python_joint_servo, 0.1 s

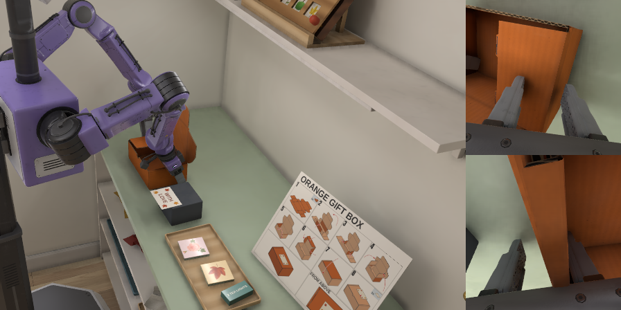R joints 114 8 33 105 -93 -48 123, 498 -100 821, 37 -10 -92, 14 99 -5, 49. L joints 129 6 9 99 34 -42 -16, 493 134 890, -6 -41 -91, 13 90 -41, 48. Torso joints 770. Base. Camera -311 -1351 1874, 54 65 -53, 80 -59 9
right.servo_j([1.984, 0.131, 0.582, 1.834, -1.630, -0.833, 2.147])
right.gripper.move(0.049)
left.servo_j([2.255, 0.105, 0.155, 1.726, 0.600, -0.735, -0.272])
left.gripper.move(0.048)
torso.move(0.770)
base.move(0.000, 0.000, 0.000)

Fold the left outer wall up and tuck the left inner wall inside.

right.servo_j([1.952, 0.101, 0.561, 1.813, -1.684, -0.845, 2.209])
left.servo_j([2.267, -0.034, 0.143, 1.743, 0.577, -0.608, -0.238])
torso.move(0.769)
base.move(0.000, 0.000, -0.001)
